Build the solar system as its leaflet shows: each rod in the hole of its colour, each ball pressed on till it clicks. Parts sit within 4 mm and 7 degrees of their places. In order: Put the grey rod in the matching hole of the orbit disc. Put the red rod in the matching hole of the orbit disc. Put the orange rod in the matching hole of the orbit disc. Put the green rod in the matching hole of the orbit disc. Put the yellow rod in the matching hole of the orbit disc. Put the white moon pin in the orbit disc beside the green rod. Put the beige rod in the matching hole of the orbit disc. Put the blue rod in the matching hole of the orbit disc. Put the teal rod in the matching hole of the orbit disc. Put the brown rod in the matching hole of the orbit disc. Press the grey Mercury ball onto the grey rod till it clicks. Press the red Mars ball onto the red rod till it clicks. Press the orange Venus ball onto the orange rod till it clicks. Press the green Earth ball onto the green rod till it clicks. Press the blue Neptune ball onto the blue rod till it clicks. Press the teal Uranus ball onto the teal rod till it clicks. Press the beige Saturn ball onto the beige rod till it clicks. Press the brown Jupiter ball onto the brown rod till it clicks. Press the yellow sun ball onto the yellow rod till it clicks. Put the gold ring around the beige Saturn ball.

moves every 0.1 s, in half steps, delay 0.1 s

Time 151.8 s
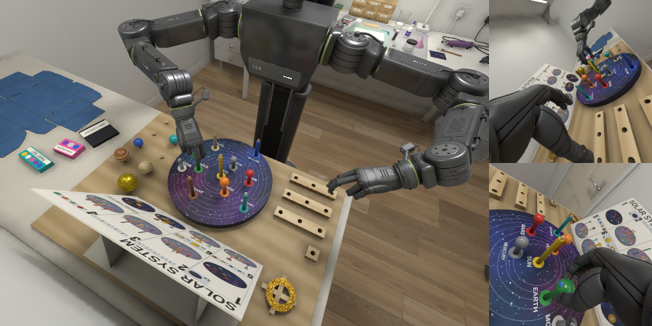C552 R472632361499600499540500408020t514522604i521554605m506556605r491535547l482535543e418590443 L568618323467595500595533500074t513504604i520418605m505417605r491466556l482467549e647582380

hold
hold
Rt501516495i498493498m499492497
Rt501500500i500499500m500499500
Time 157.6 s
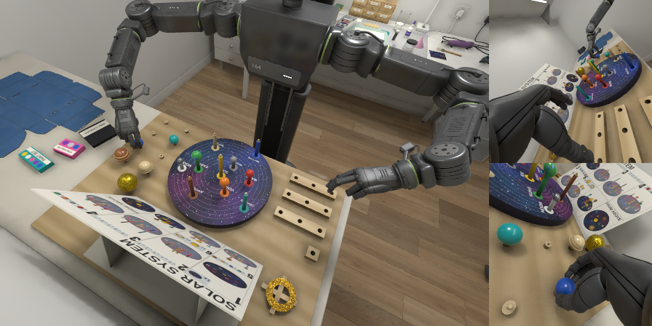C552 R417650387501600500527500404027t514520605i518560606m503560606r491534555l482533550e414589481 L568618323467595500595533499074t513504604i520418605m505417605r491466556l482467549e647581380

Rt500506499i499495500m500495499
Rt499508499i499495499m501495499
Rt499509499i499494499m501495499
Rt499510498m501494498
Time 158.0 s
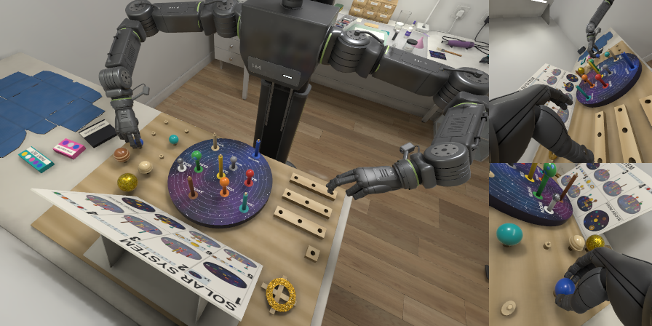C552 R417650387501600500527500404026t514520605i517558606m503558606r491534555l482533550e414589481 L568618323467595500595533499074t513504604i520418605m505417605r491466556l482467549e647581380

hold
hold
hold
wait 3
R499484502
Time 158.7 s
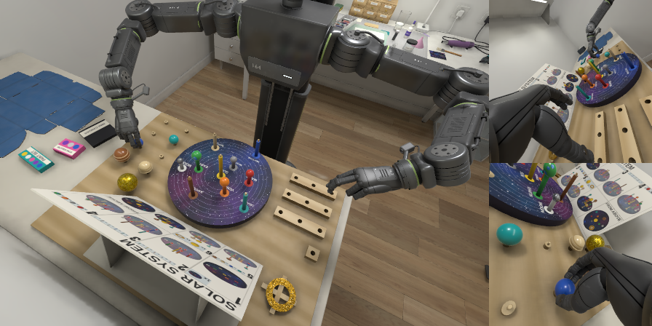C552 R417650387501600500527500404025t513520605i517557606m504557606r491534555l482533550e414589481 L568618323467595500595533500074t513504604i520418605m505417605r491466556l482467549e647581380

R502466501
R515444501
R537432499500496500500
R568436495500492500500
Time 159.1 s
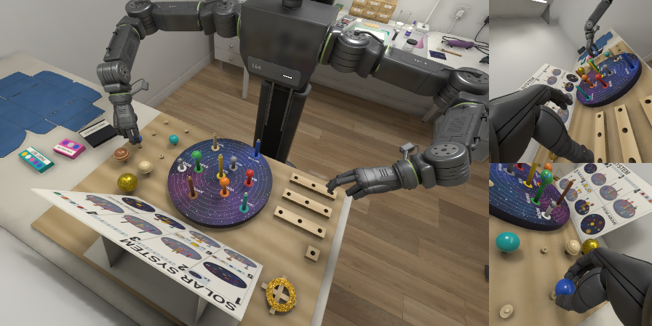C552 R418643387500600500527500404025t513520605i517557606m504557606r491534555l482533550e414588482 L568618323467595500595533499074t513504604i520418605m505417605r491466556l482467549e647581380

R597450492500488500500
R616464491500486500500
R623468490500484500500
R625470491500484500500
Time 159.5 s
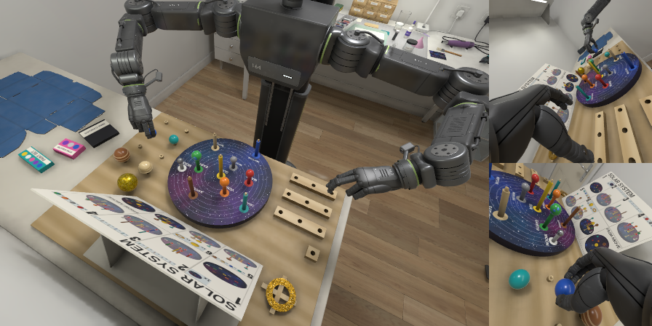C552 R434635385500600500534500406025t513520605i517557606m504557606r491534555l482533550e414587480 L568618323467595500595533499074t513504604i520418605m505417605r491466556l482467549e647581380

R625470491500482500500e497498446
R625470491500482500500e497498442
R625472491501484498500e499500432
R623470490499484497500e505500421
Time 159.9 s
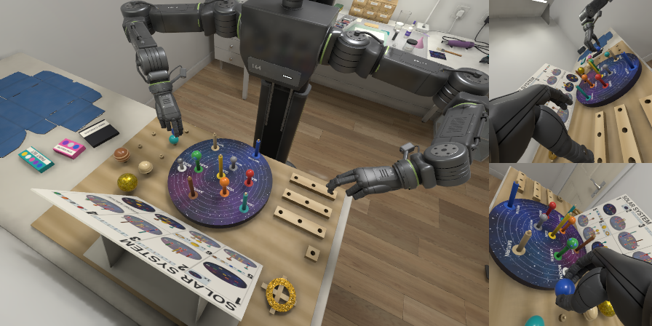C552 R456630383499600500544501410025t513520605i517557606m504557606r491534555l482533550e413587472 L568618323467595500595533499074t513504604i520418605m505417605r491466556l482467549e647581380

R623472490499484497500e510500413
R623470490498484499500e513496405
R622470492500484500500
R624470492500484500500
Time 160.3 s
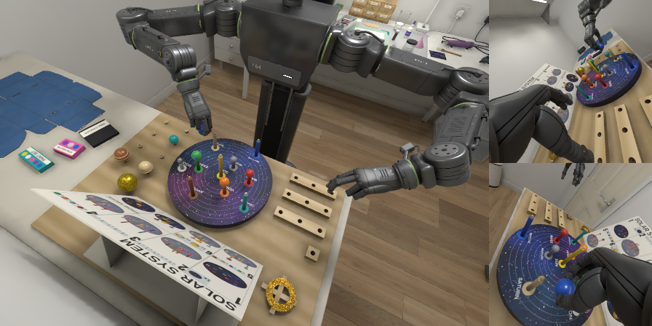C552 R478625381500600500552500414025t513520605i517557606m504557606r491534555l482533550e414586457 L568618323467595500595533499074t513504604i520418605m505417605r491466556l482467549e647581380

R624470492500484500500
R625472491499484497500
R622472492499484497500
R620480491499484497500
